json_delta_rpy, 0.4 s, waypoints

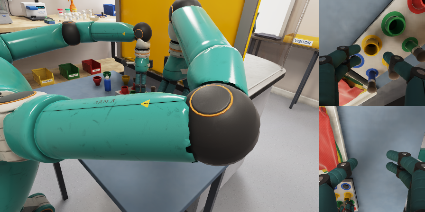R 424 -308 190, -1 0 -100, -100 2 1, 49, tips 0 -34 145, 12 33 147, -12 33 147. L 570 -21 90, 1 -2 -100, 77 64 -1, 38, tips 0 28 146, 12 -27 147, -12 -27 147. Base. Camera 36 -594 470, 65 57 -50, 69 -72 7

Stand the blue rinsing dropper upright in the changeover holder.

{"right": {"position": {"x": 0.0, "y": 0.3, "z": 0.1}, "grip": 0.40, "thumb": {"thumb_x": 0.0, "thumb_y": -0.3, "thumb_z": 0.0}, "index": {"index_x": 0.0, "index_y": 0.3, "index_z": 0.0}, "middle": {"middle_x": 0.0, "middle_y": 0.6, "middle_z": 0.0}}, "left": {"position": {"x": -2.1, "y": 11.9, "z": 30.2}, "rotation": {"roll": 0.8, "pitch": 0.9, "yaw": -0.9}, "grip": 0.33, "thumb": {"thumb_x": 0.0, "thumb_y": 1.8, "thumb_z": 0.0}, "index": {"index_x": 0.0, "index_y": -2.2, "index_z": 0.0}, "middle": {"middle_x": 0.0, "middle_y": -1.2, "middle_z": 0.0}}, "base": {"forward": 0.0, "left": -0.2, "turn_left": 0.0}}
